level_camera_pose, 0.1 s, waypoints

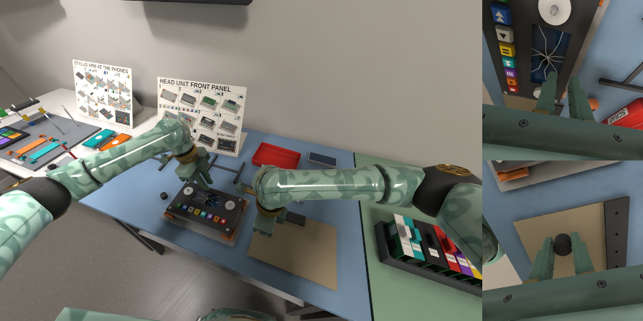R 70 508 214, 0 100 0, 34 0 94, 23. L -116 480 349, 32 94 -11, 34 0 94, 17. Base. Camera 568, 0 72 69, 100 0 0
R517627304500600500534500594023 L471620337532594489534500594017 B500500500

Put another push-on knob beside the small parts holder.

R518637303500600500534500594000 L465621337524597491534500594034
